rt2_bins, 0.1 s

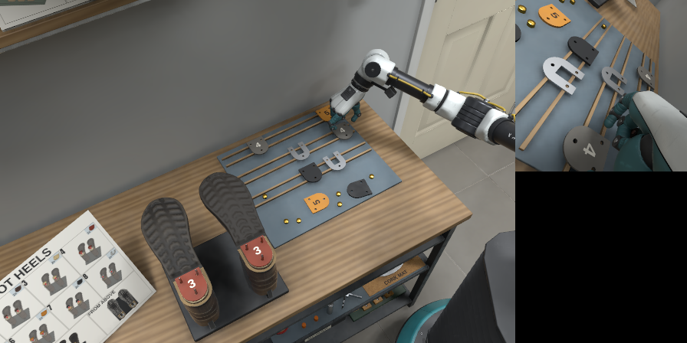R 501 -568 828, 0 0 -100, 83 56 0, 36, tips 15 11 114, 15 82 113, 6 44 73, -10 40 65, -21 39 58. Base. Camera 585 443 1956, 12 -58 -81, -99 -11 -7

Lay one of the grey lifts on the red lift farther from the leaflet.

0 128 128 124 127 128 128 159 128 128 128 128 128 128 128 128 128 128 128 128 128 128 128 128 128 128
